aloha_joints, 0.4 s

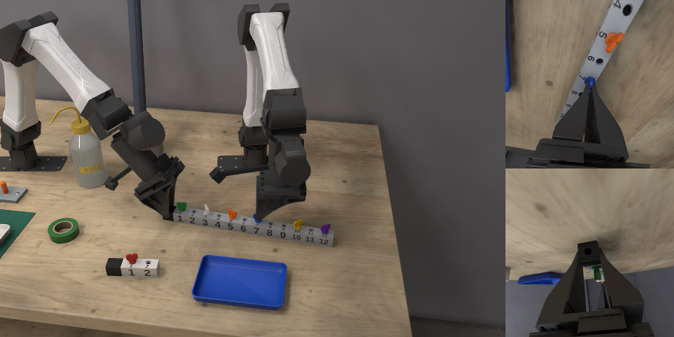R joints 58 21 109 13 80 -14, 278 94 20, 15 59 -79, -97 25 0, 25. L joints -9 2 120 57 90 79, 326 300 45, 1 0 -100, -100 2 -1, 2. Camera 1117 256 710, -82 3 -57, 3 100 1
[-0.165, 0.031, 2.103, 0.996, 1.567, 1.384, 0.03, 1.020, 0.361, 1.908, 0.234, 1.388, -0.242, 0.33]

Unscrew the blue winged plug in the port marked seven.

[-0.115, 0.138, 1.984, 1.010, 1.568, 0.721, 0.43, 1.020, 0.361, 1.908, 0.234, 1.388, -0.242, 0.19]
